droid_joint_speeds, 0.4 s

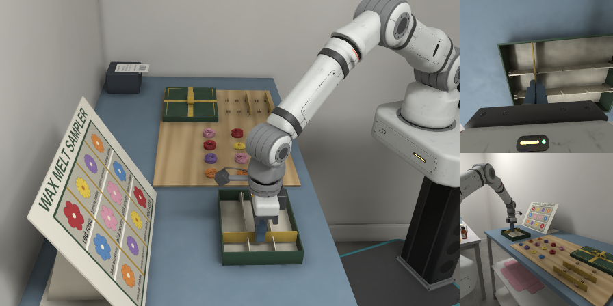R joints -19 58 68 0 54 39, 701 222 35, -1 -1 -100, -33 -94 1, 1. Torso joints 534. Base. Camera 1108 925 721, -36 -78 -51, -92 40 4

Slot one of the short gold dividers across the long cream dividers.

[0.00, 0.03, 0.00, 0.00, -0.03, 0.00, 1.00, 0.000, 0.000, 0.000, 0.000]
